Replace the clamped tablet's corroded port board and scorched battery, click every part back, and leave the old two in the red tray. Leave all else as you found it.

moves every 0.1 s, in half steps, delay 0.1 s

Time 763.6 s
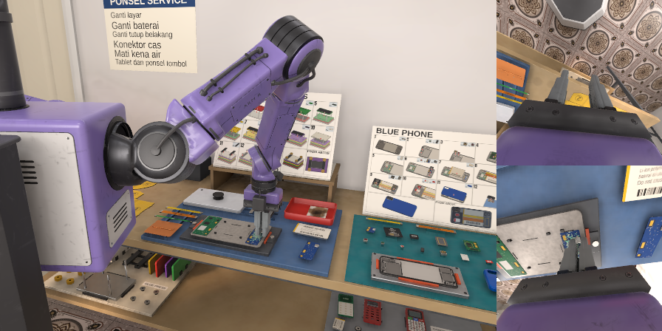C518 R511623470500600500595500468008e518502420 L386599462500600500400500502040e305522458

R499474502
R499472502
R500476500
R500472500
hold
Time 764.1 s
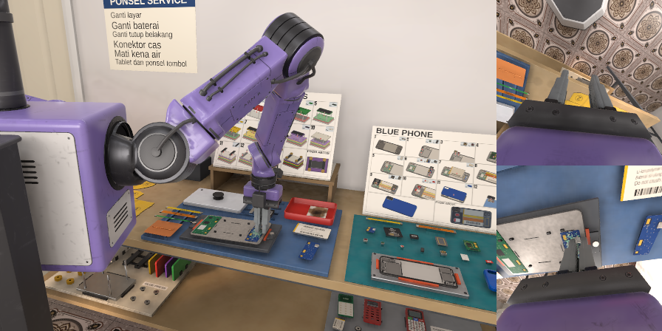C518 R510621470500600499595500468008e518501418 L386599463500600500400500502040e305522458

hold
hold
hold
R516492521
R535490546
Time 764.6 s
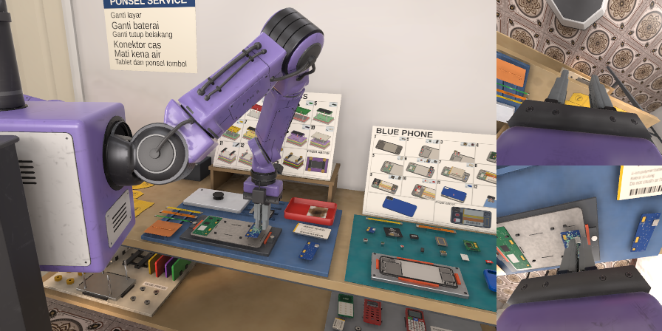C518 R510618470500600500595500468008e518499416 L386599462500600500400500502040e305522458

R556490574501500498500
R569500590
R576502600504500498500e512548549
R579502603
R579500603
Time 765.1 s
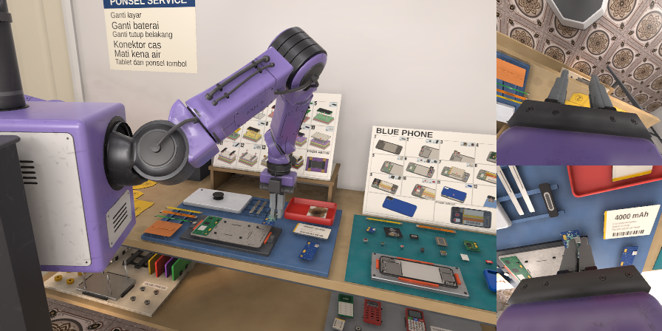C518 R523617487500600500595500468008e521507422 L386599462500600500400500502040e305522458

R579500603504500498500
R579504603
R576510600
R561528581504500498500
R541544557
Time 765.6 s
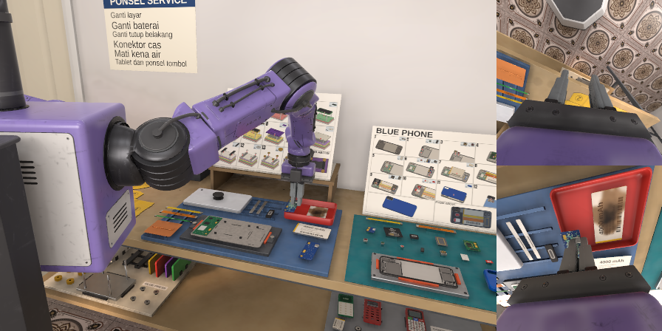C518 R540618510500600502595500468008e520520437 L386599462500600500400500502040e305522458

R523550529
R510542513
R503526503
R500512500501500498510
R500504500500500500507
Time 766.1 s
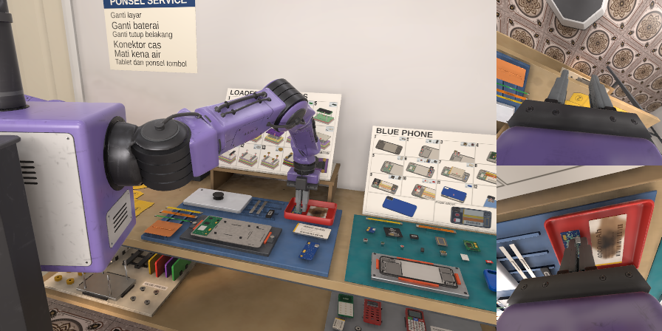C518 R544626515501600503595500468008e517531444 L386599462500600500400500502040e305522458

R500504500
hold
hold
hold
R500484500
R499466494
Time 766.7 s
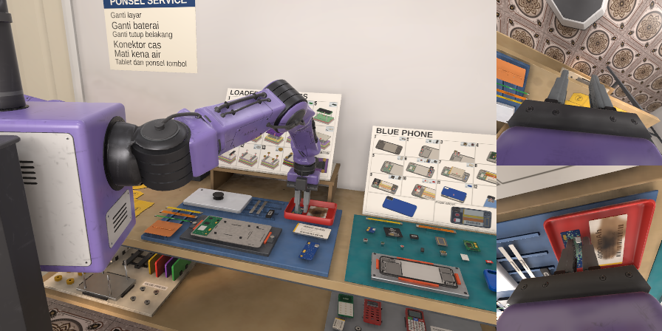C518 R544626515501600503595500468015e517532444 L386599462500600500400500502040e305522458

R501452470500502500500e512450469
R502454437500504500503
R502466406500506500500
R501482385497506500500
R500494376496506502500
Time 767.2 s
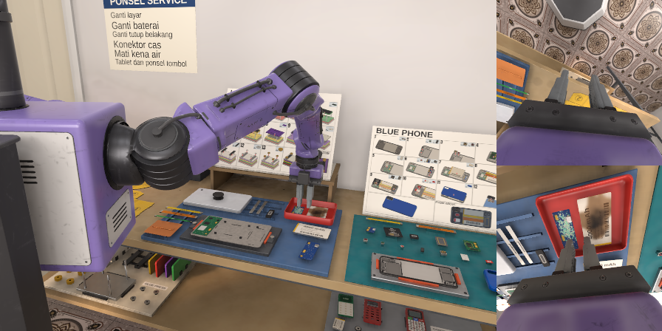C518 R544618504501600504594500466018e521522436 L386599462500600500400500502040e305522458

R500500373496506502500e526458402
R497502374496506502500e514456410
R497504374e493442430
R498504372496506502500e477434453
R502504375496506502500e464430471
